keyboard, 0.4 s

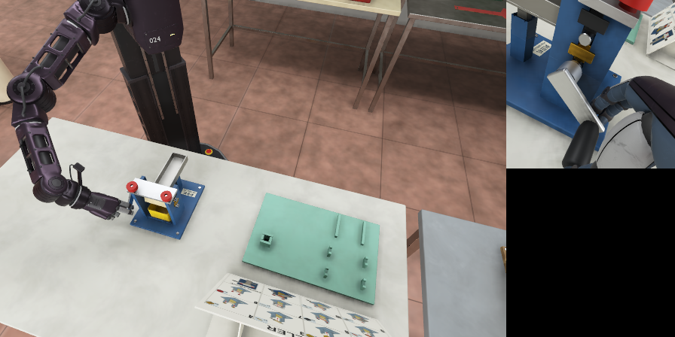R -383 807 450, 12 95 30, 95 -2 -30, 46, tips 13 11 104, 20 69 105, 5 69 105, -8 36 47, -18 35 43. Base. Camera 860, 2 80 60, 100 -3 0

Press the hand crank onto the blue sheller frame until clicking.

> d9 f15 w26 i10 l3 x15 thumb 0 -1 1 index 0 1 0 middle 0 1 0
